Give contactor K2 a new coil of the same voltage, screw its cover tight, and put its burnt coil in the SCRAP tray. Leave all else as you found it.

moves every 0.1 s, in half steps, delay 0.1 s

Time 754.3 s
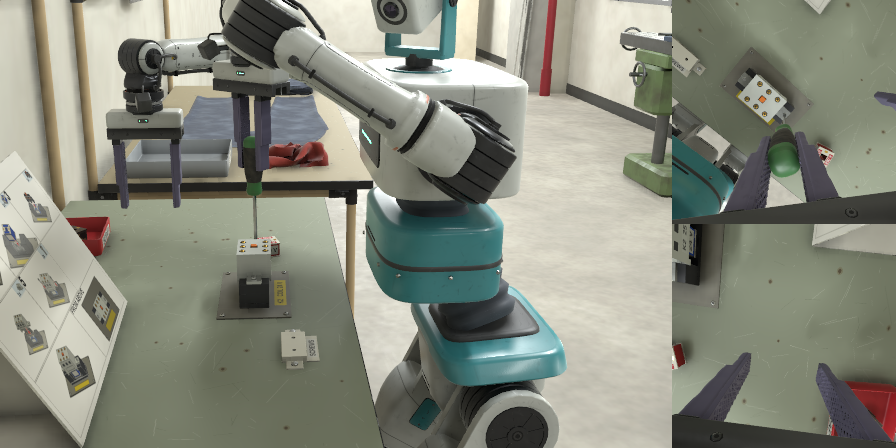C519 R418608596500600500400500492082e466544653 L467585576500600501409500541029e480520502

L500500500500398500500
L500498500500398500500e522470505
L500498500500398500500
L500500500500398500500e524470509
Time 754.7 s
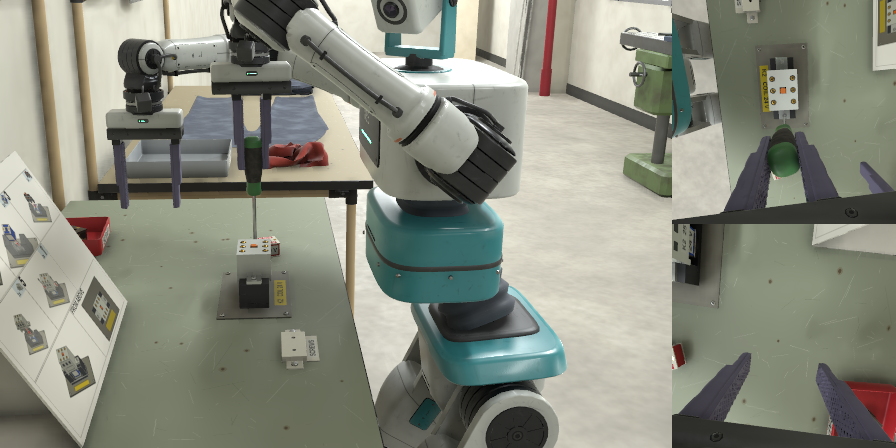C519 R418608596500600500400500492082e466544653 L467585576500600501407500464029e484514503

L500500500500400500500
L500498500500400500500e526472512
L500500500500398500500
L498500501500398500500e513486506
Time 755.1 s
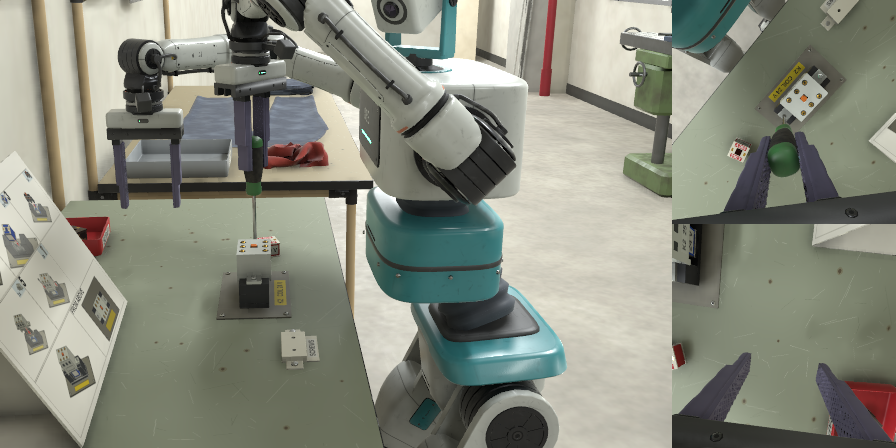C519 R418608596500600500400500492082e466544653 L467585576499600500459500409029e490508505

L499500498500398500500
L499500498500398500500e502500499
L500500500500406500500e493508497
L500506500500442500500e491510496
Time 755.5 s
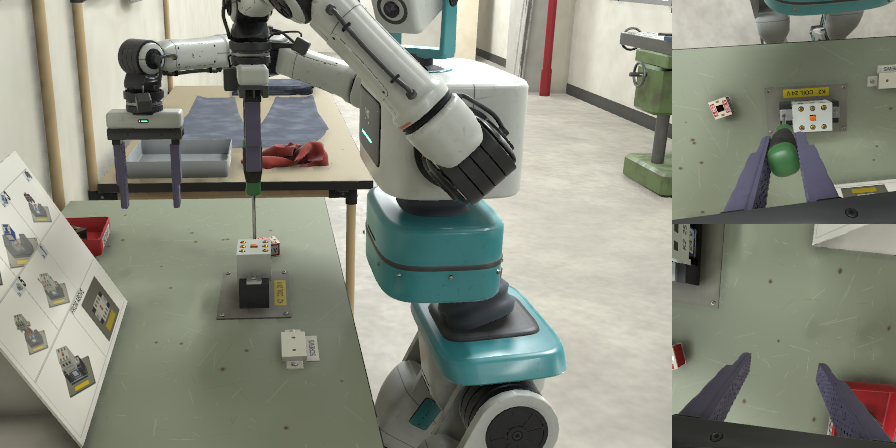C519 R418608596500600500400500492082e466544653 L467585576499600500533500406029e491507505

L500512500500480500500
L502510499
L500506500500500500500
hold
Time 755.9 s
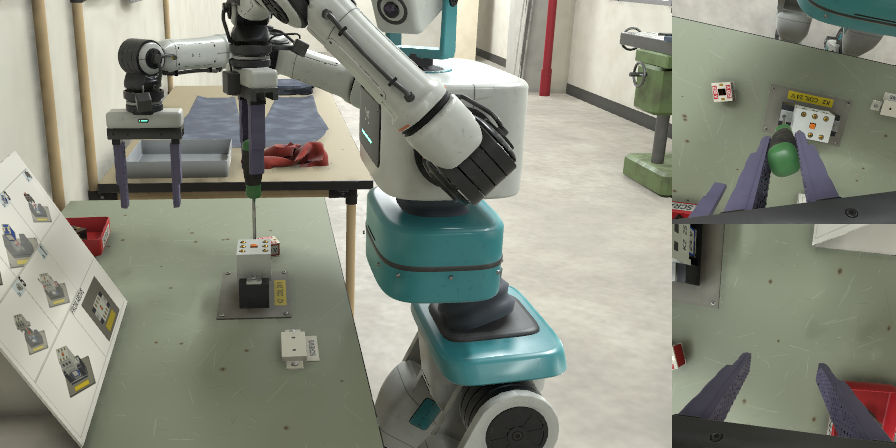C519 R418608596500600500400500492082e466544653 L467586576499600500542500409029e490508505

hold
L500506500500544500500
L500506500500590500500
L500506500502604499500
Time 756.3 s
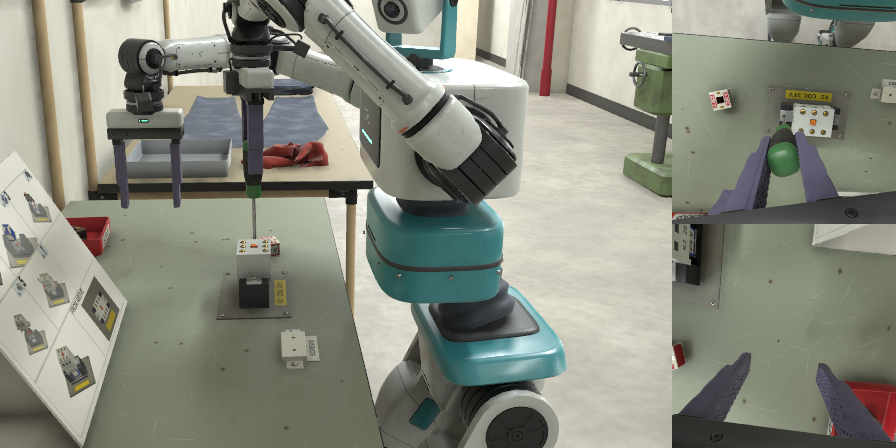C519 R418608596500600500400500492082e466544653 L467586576499600500511500401029e487511504

L500506500502606499500e472532489
L500506500500606500500
L501506502500606500500e478530495
L500506500501606497500
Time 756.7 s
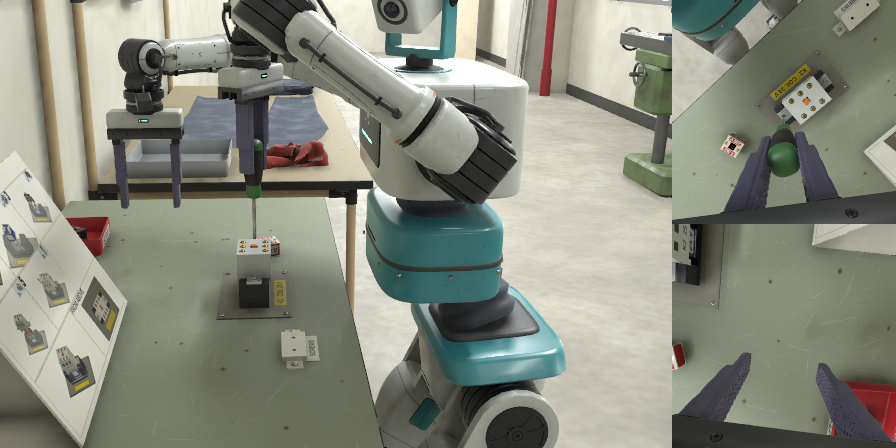C519 R418608596500600500400500492082e466544653 L467586576499600500437500423029e482518502

L500506500501606497500e479532497
L501506502502606499500
L501506502500606500500
L501506502501606497500e484528501
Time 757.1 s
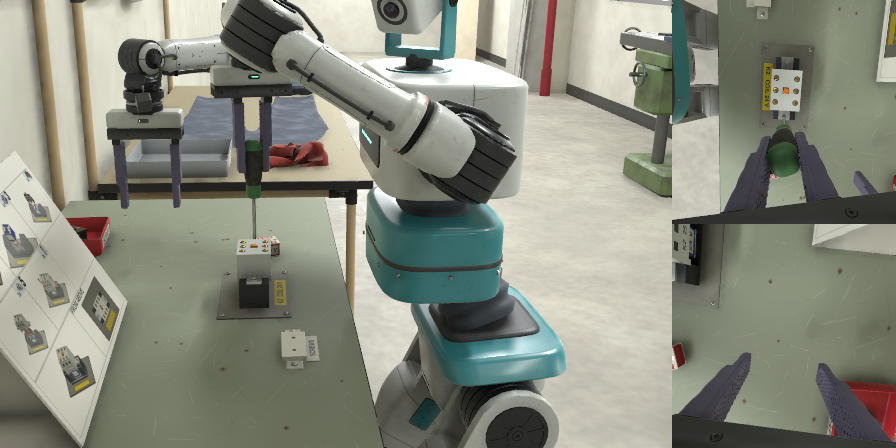C519 R418608596500600500400500492082e466544653 L467586576499600500400499491029e477524502

L500506500501606497500
L502504499502606499500
L502504499502608499500e488526500
L502504499499608498500
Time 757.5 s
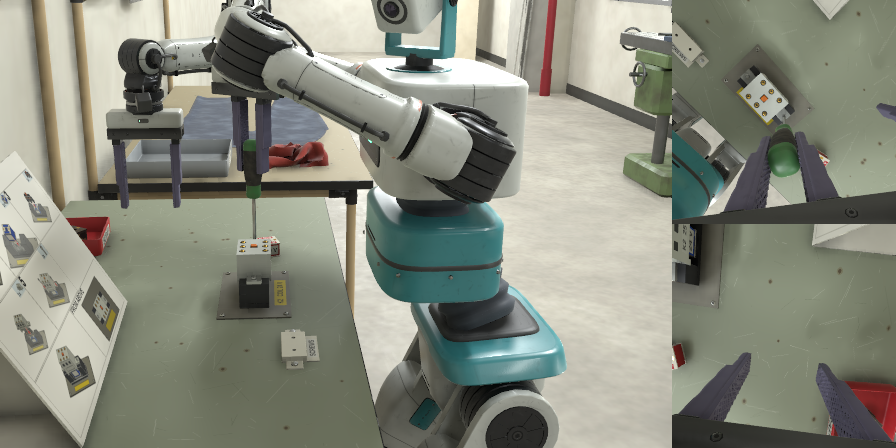C519 R418608596500600500400500492082e466544653 L467586576500600500424500565029e475530502

L503504501499606498500
L502504499499606498500e490522504
L501504497501606497500
L501504497501606497500e499502498
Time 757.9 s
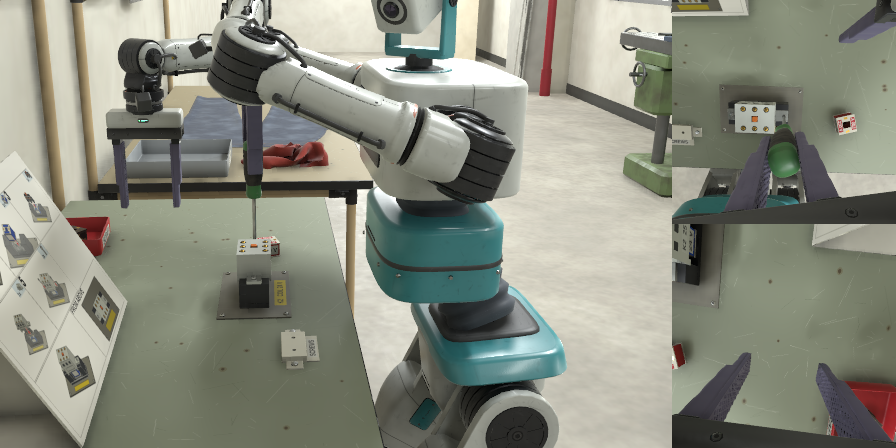C519 R418608596500600500400500492082e466544653 L467586576500600500494500600029e473534503

L502504499499606498500e503496501
L502504499499606498500
L502504499499606498500e500500500
L499504498499606498500e502494499
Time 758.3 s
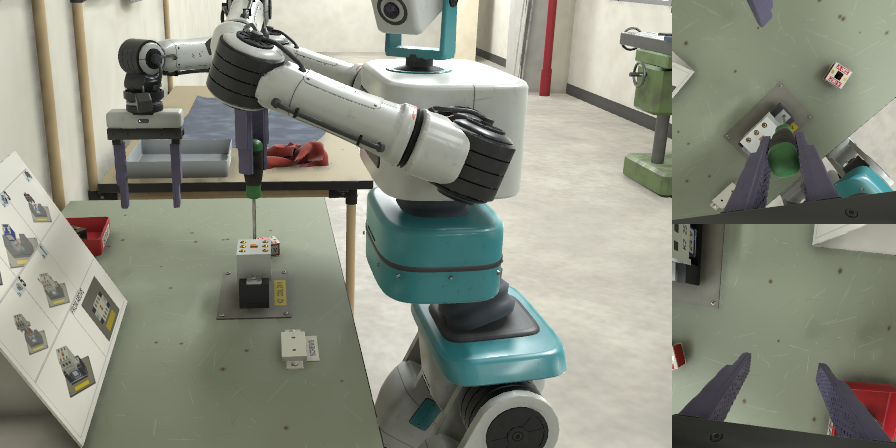C519 R418608596500600500400500492082e466544653 L467586576500600500559500581029e473535503

L499504498499598498500
L500498500500554500500
L502492499500502500500
L502490499500452500500e507480500
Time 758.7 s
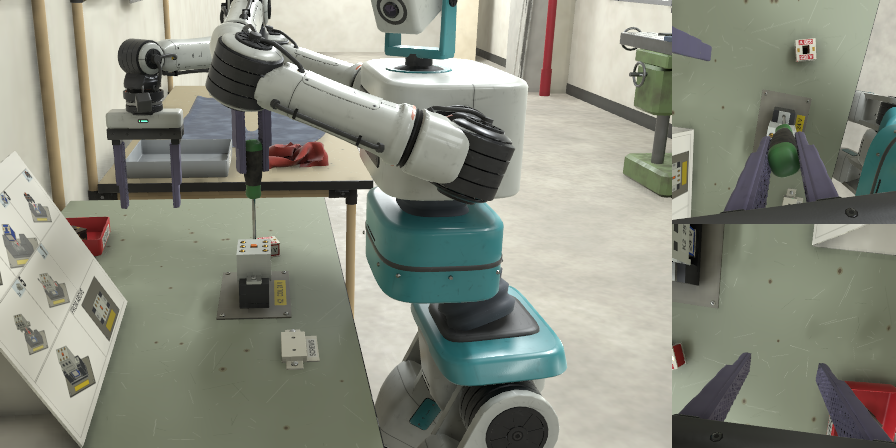C519 R417608596500600500400500492082e466544653 L467586576500600500590500543029e473535503

L500494500500416500500e509476499
L500498500500400500500
L500500500500398500500e509478499
L500500500500398500500
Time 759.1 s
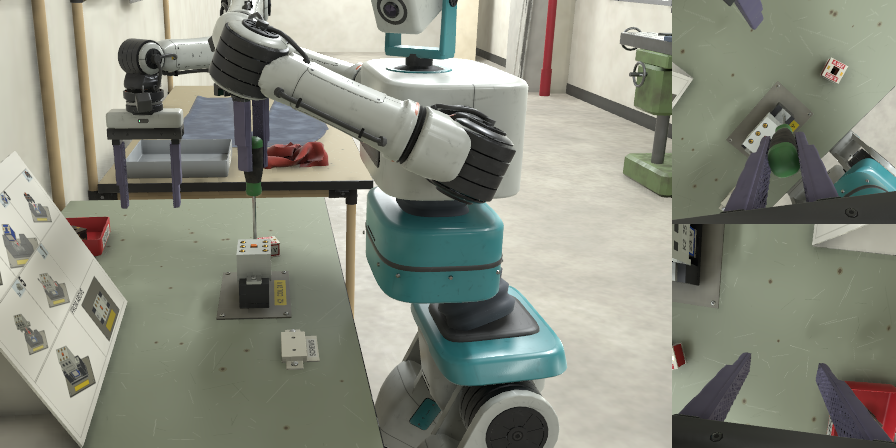C519 R418608596500600500400500492082e466544653 L467585576500600500541500591029e475530502

L500500500500398500500e511476498
L501500502500398500500
L503498501500398500500e513474499
L500498500500398500500
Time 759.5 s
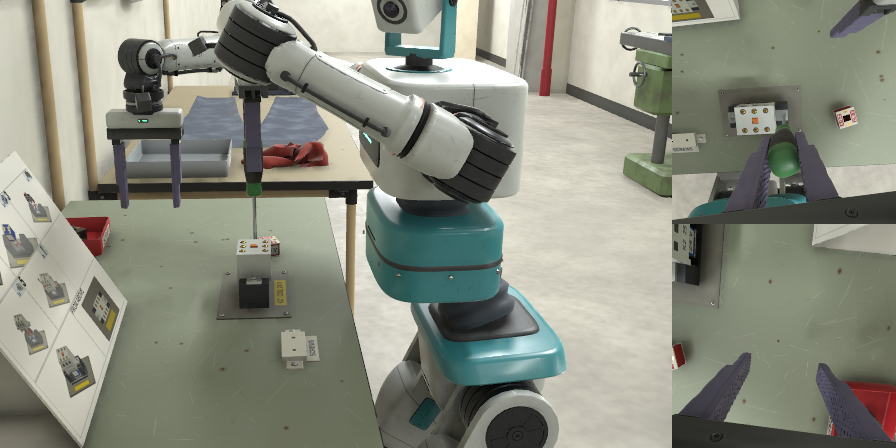C519 R418608596500600500400500492082e466544653 L467585576500600500464500593029e477525502

L500500500500398500500
L500500500499398498500
L500500500500398500500
L500500500500398500500e517474504
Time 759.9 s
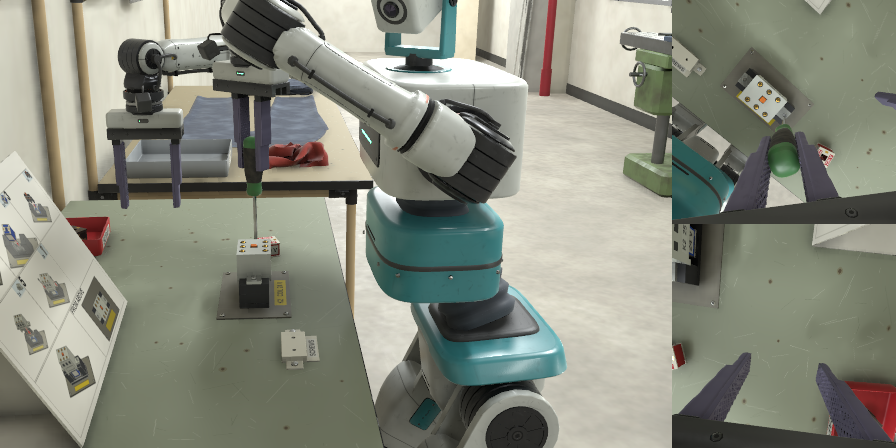C519 R418608596500600500400500492082e466544653 L467585576501600500413500549029e479522502

L500498500500398500500
L498498501500398500500e520470506
L500500500500398500500
L500500500500398500500e524472509
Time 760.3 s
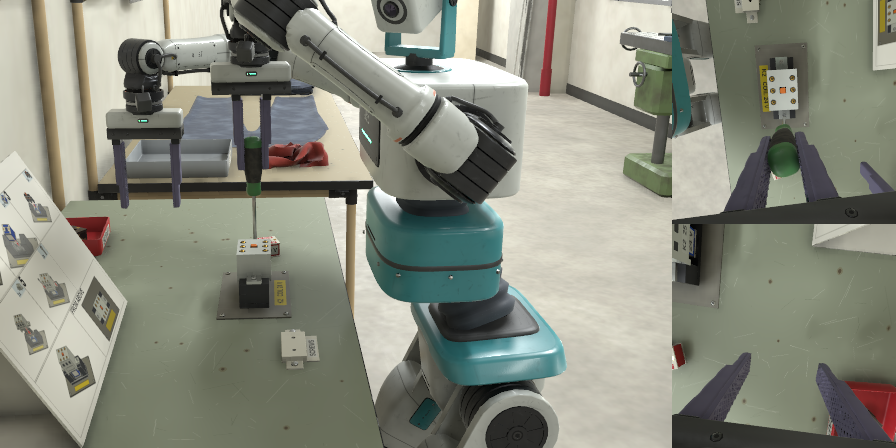C519 R418608596500600500400500492082e466544653 L467585576500600501407500464029e484514503

L500500500500398500500
L500498500500398500500e526472512
L500498500500400500500
L500500500500398500500e517484508
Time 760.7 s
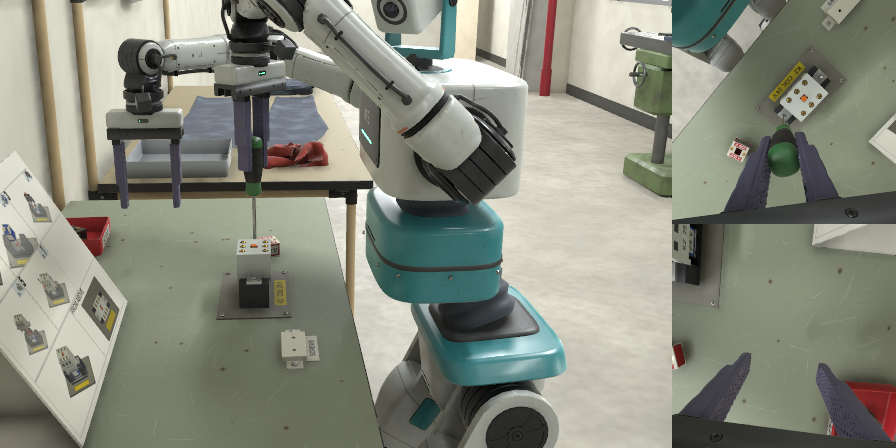C519 R418608596500600500400500492082e466544653 L467585576499600500459500409029e490508505

L500500500500398500500e508492505
L500500500500398500500e500500500
L499500498500406500500e496504498
L499508498500442500500e491508496
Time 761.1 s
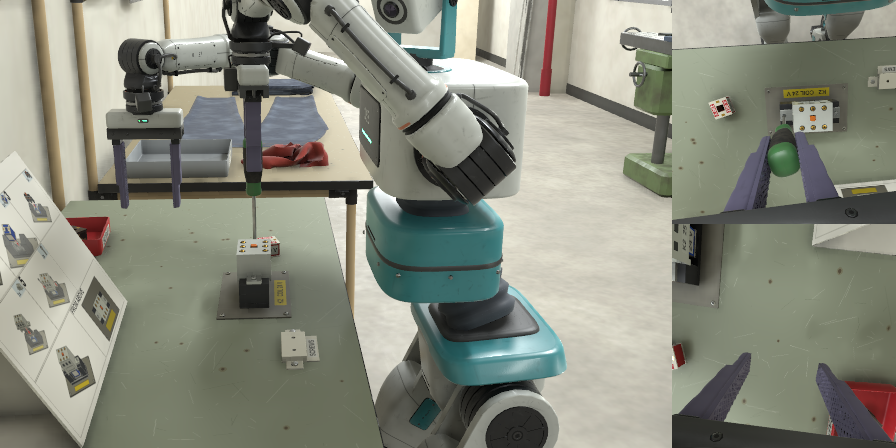C519 R418608596500600500400500492082e466544653 L467585576499600500533500406029e491507505

L500512500500480500500e488512496
L501510502
hold
hold
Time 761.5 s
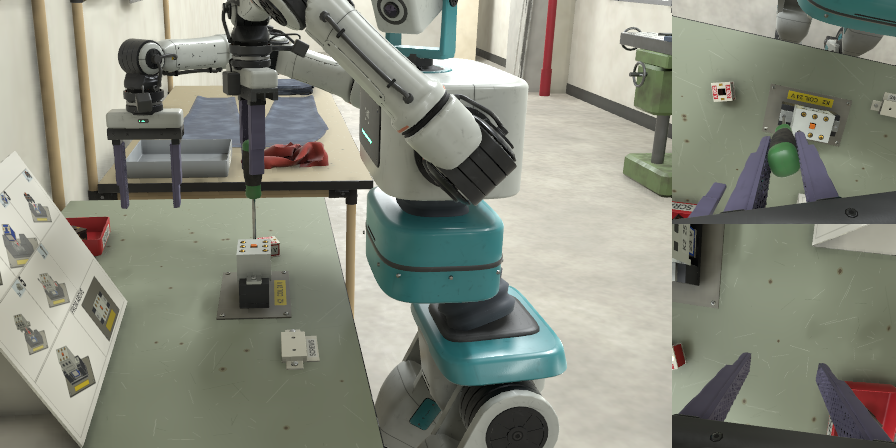C519 R418608596500600500400500492082e466544653 L467586576499600500542500409029e489509505

L500506500500544500500
L500506500502588499500
L500506500502604499500e473530486
L500506500502606499500
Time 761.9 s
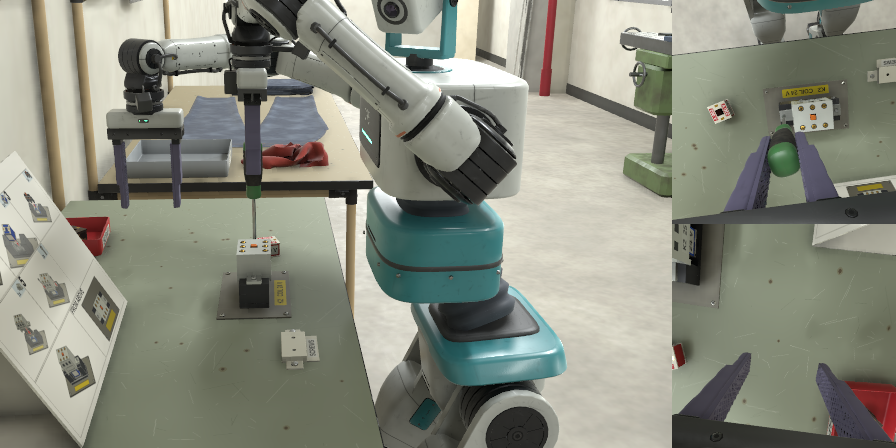C519 R418608596500600500400500492082e466544653 L467586576499600500491500400029e485513503

L501506502500606500500e477530493
L501506502499606498500
L500506500501606497500e478532495
L500506500502608499500
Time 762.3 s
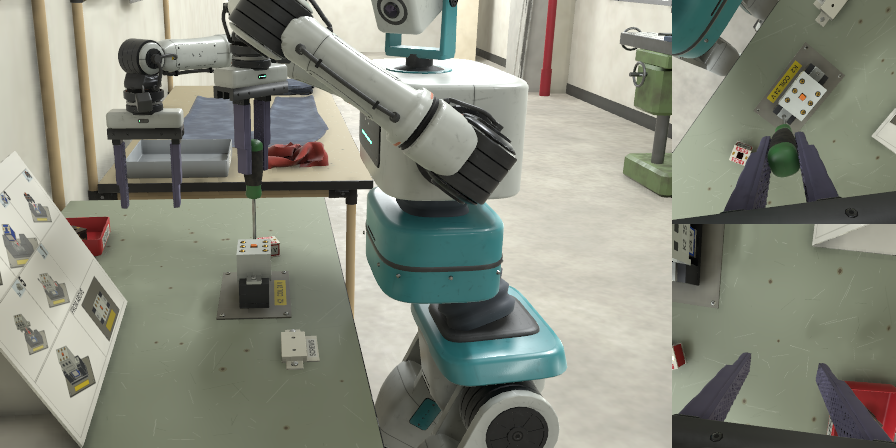C519 R418608596500600500400500492082e467544653 L467586576500600500423500436029e480520502

L503506501502608499500
L501506502499606498500e483528499
L501506502499606498500
L502506499501606497500
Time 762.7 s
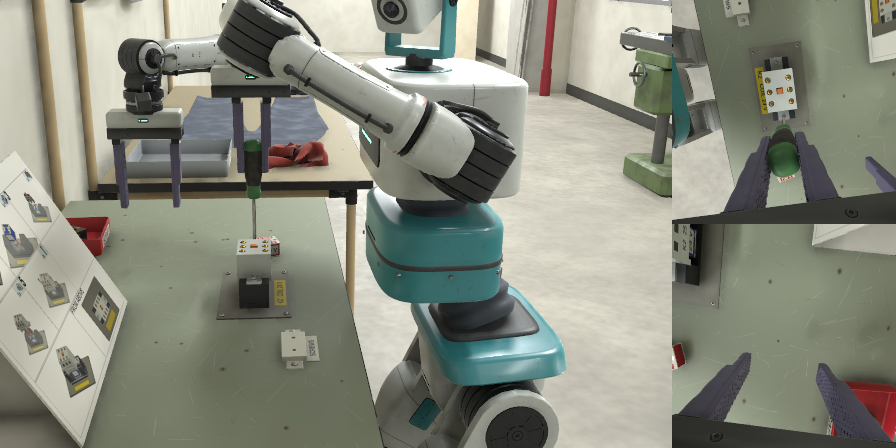C519 R418608596500600500400500492082e466544653 L467586576500600500401500511029e477526502

L502506499501606497500e487528498
L502506499501606497500
L502504499499606498500
L502504499499606498500e490522504
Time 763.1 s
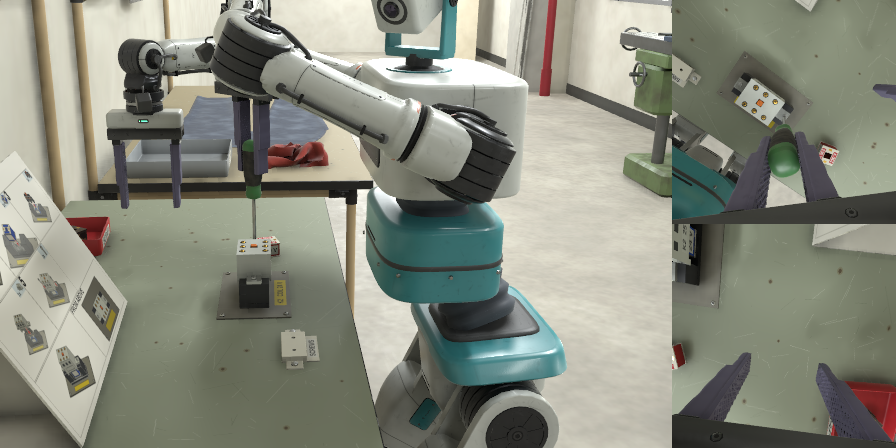C519 R418608596500600500400500492082e466544653 L467586576500600500438500579029e474531502

L502504499499606498500
L502504499499606498500
L502504499499608498500e500502500
L501504497499608498500e502494496
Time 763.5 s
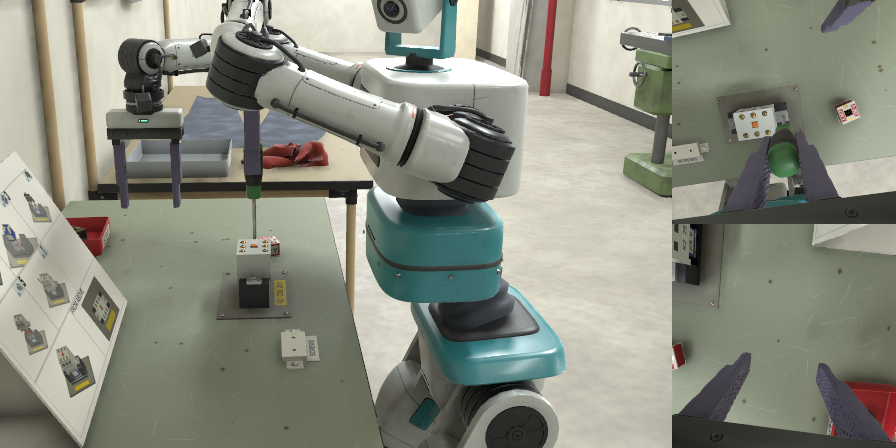C519 R418608596500600500400500492082e466544653 L467586576500600500514500599029e473534503

L501504497499606498500
L499504498499606498500e500500500
L499504498499606498500e503494501
L501504497500598500500
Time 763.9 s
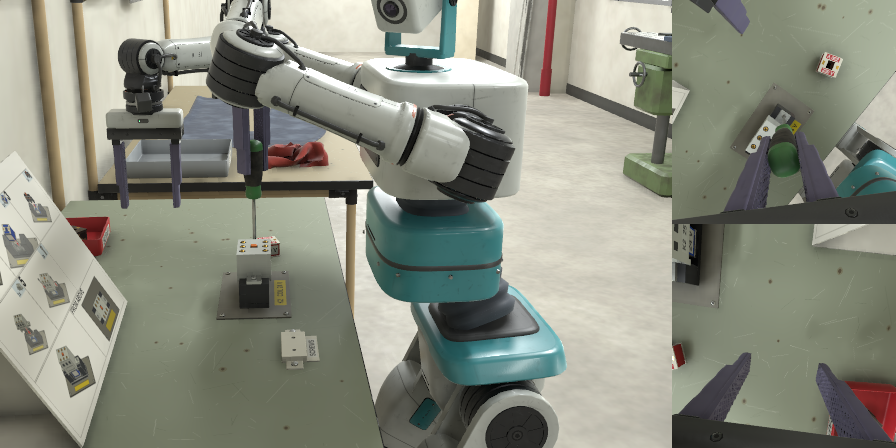C519 R418608596500600500400500492082e466544653 L467586576500600500580500560029e473534503

L502498499500554500500
L500492500499502498500
L500490500499452498500e507480503
L502494499498416501500e511474498
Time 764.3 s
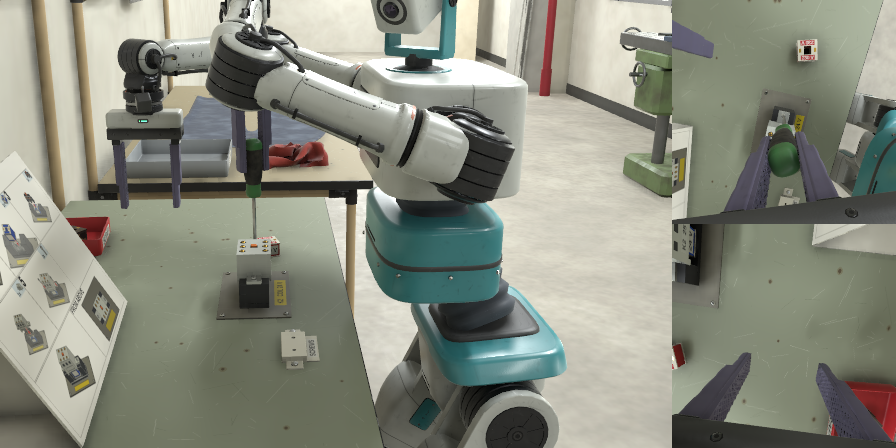C519 R418608596500600500400500492082e466544653 L467585576501600500584500554029e473533503

L500498500498400501500
L500500500500398500500e508480497
L500500500500398500500
L502500499500398500500e511476495
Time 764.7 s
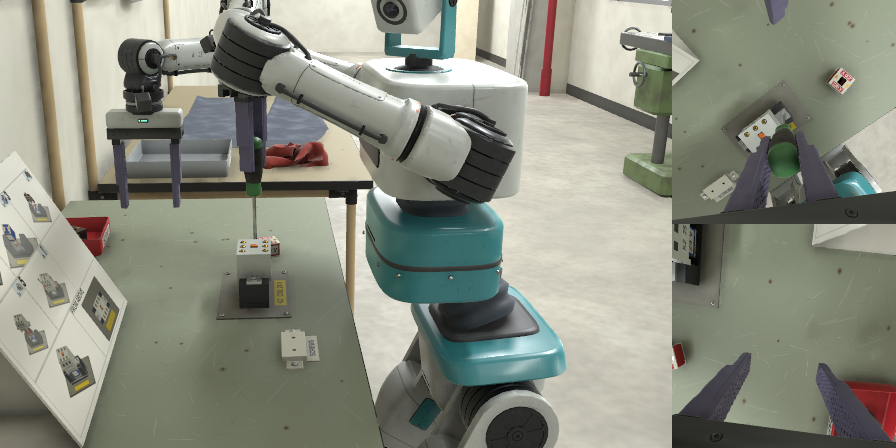C519 R418608596500600500400500492082e466544653 L467585576501600499522500597029e475529502

L501500502501398502500
L501498502498398501500
L500498500500398500500e513474499
L500500500500398500500
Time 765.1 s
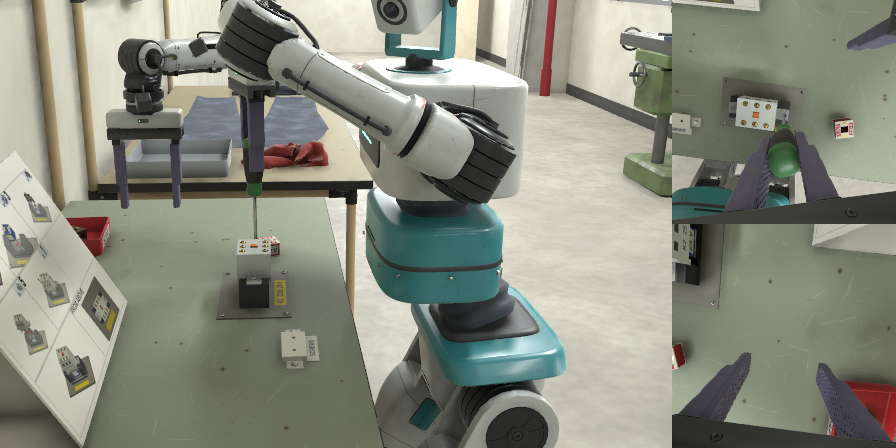C519 R418608596500600500400500492082e466544653 L467585576500600500447500585029e478523502

L500500500500398500500
L500500500500398500500
L500500500500398500500
L500500500500398500500e519472505
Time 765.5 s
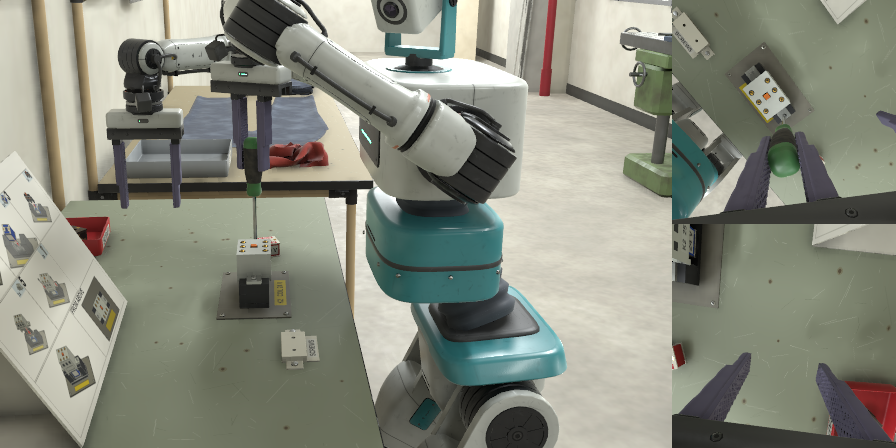C519 R418608596500600500400500492082e466544653 L467585576500600501402500522029e480519502

L498498501500398500500
L500498500500398500500e523470507
L500500500500398500500
L500500500500398500500e525472510
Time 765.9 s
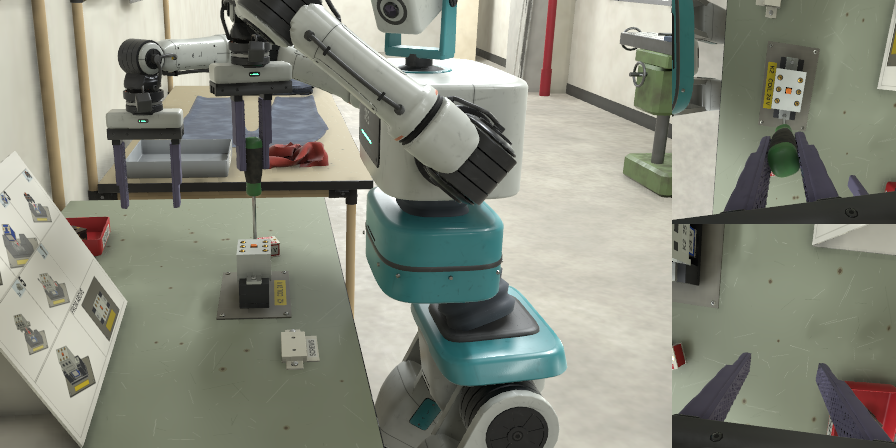C519 R418608596500600500400500492082e466544653 L467585576500600501415500447029e486513503

L500500500500398500500
L500498500500398500500e526472512
L500498500500400500500e517482508
L500500500500398500500e507494503
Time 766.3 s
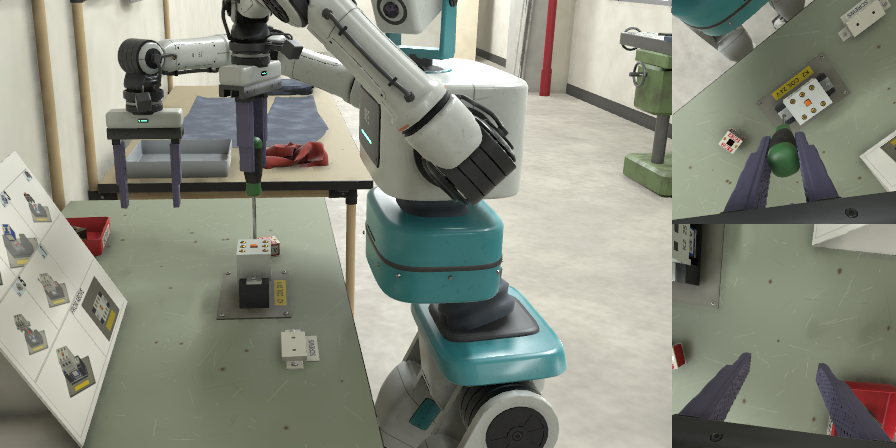C519 R418608596500600500400500492082e466544653 L467585576499600500468500405029e490508505

L500500500500398500500e497502499
L499500498500406500500e496504498
L500508500500442500500e492508495
L500514500500480500500e488512496
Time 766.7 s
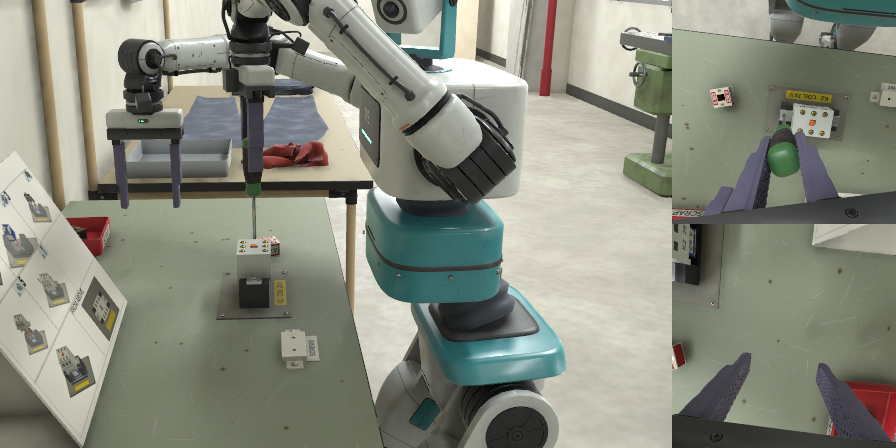C519 R418608596500600500400500492082e466544653 L467586576499600500540500409029e490508505

L500510500
hold
hold
L500506500500544500500
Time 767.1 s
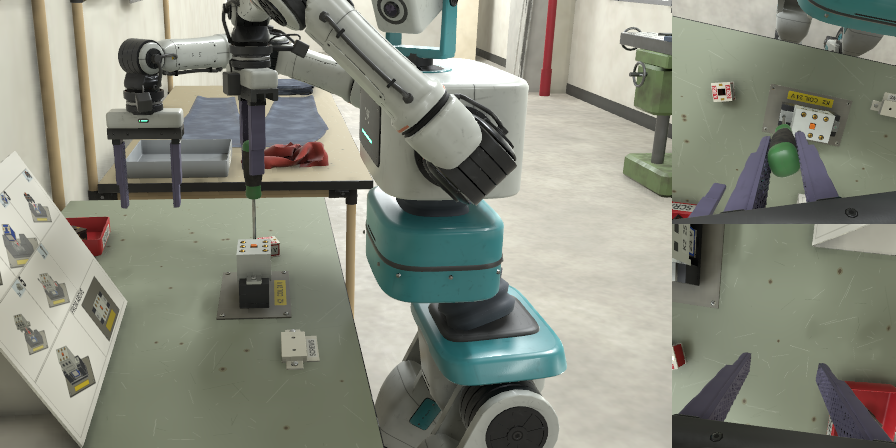C519 R418608596500600500400500492082e466544653 L467586576499600500542500409029e489509505

L500506500500588500500
L500506500502604499500e474530488
L498506501501606497500
L501506502500606500500
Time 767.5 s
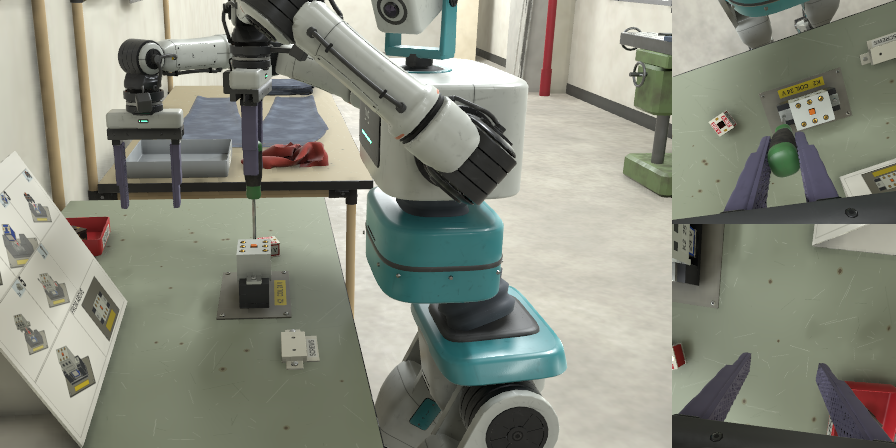C519 R418608596500600500400500492082e466544653 L467586576499600500472500404029e484515503

L501506502502606499500e477530493
L500506500502606499500
L500506500501606497500
L501506502501608497500e482530497
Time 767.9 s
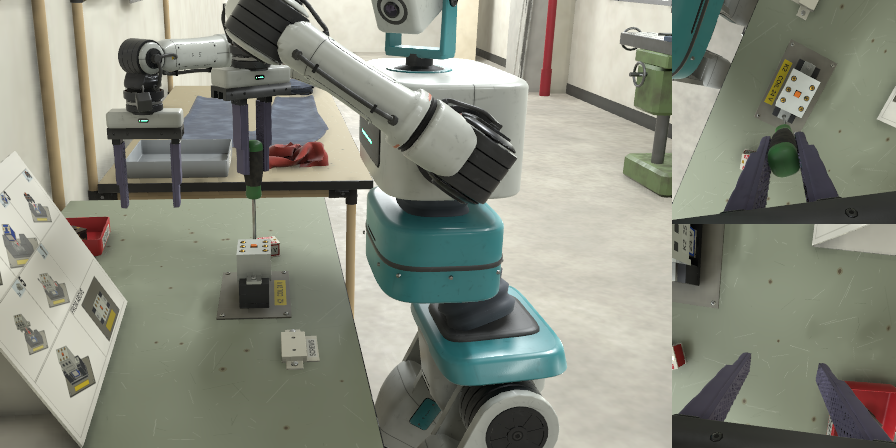C519 R418608596500600500400500492082e466544653 L467587576499600500412500453029e479522502

L503506501502608499500
L503504501502606499500
L500504500501606497500e486528500
L500504500501606497500
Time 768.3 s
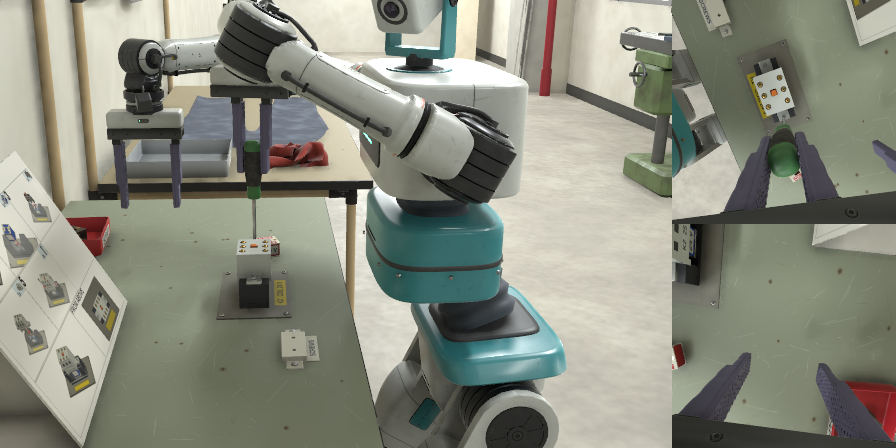C519 R418608596500600500400500492082e466544653 L467587576500600500405500531029e476527502

L503504501499606498500
L503504501500606500500e489524502
L502504499501606497500
L501504497501606497500
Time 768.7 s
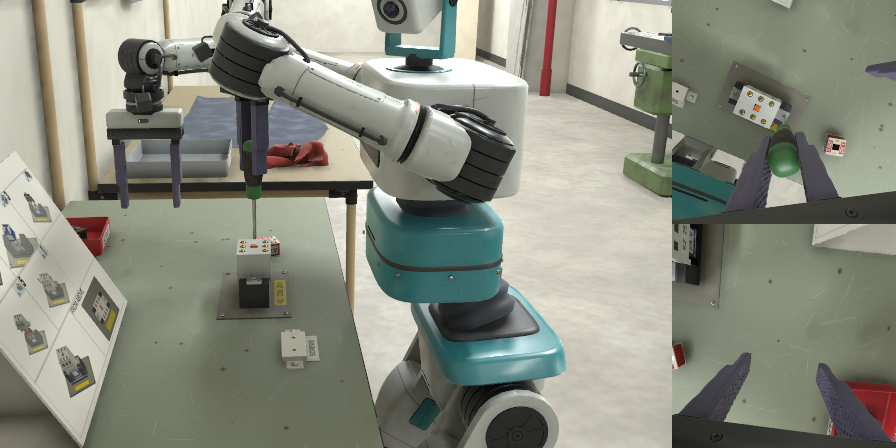C519 R418608596500600500400500492082e466544653 L467587576500600500447500585029e474531502

L502504499499606498500e494518501
L502504499499606498500e501498502
L502504499499608498500e501498502
L501504497499608498500
